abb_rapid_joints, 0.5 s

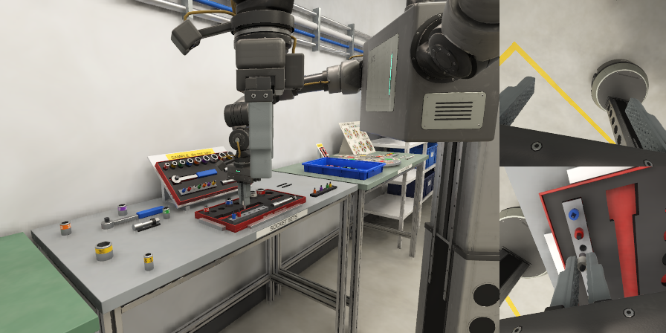R joints 86 18 -110 94 -69 -5 113, 505 -140 957, 0 0 -100, 79 -61 0, 11. L joints 143 63 -138 117 -82 20 136, 412 470 1201, 0 0 -100, 0 -100 0, 110. Torso joints 882. Base. Camera 396 821 1255, 9 -98 -18, -100 -9 -2
T_ROB_R: MoveAbsJ [85.6,17.5,-110.0,93.6,-69.2,-5.2,113.2], vmax, fine, tool0;
T_ROB_R: g_MoveTo 10.7;
T_ROB_L: MoveAbsJ [142.6,63.0,-137.6,117.0,-81.7,19.6,136.0], vmax, fine, tool0;
T_ROB_L: g_MoveTo 110.0;
Set_torso [882.1];
Set_base [0.0,0.0,0.0];

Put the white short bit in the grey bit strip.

T_ROB_R: MoveAbsJ [84.0,17.0,-110.5,91.6,-67.9,-6.5,111.9], vmax, fine, tool0;
T_ROB_R: g_MoveTo 0.0;
T_ROB_L: MoveAbsJ [142.6,63.0,-137.6,116.9,-81.7,19.6,135.8], vmax, fine, tool0;
Set_base [0.1,0.0,0.0];
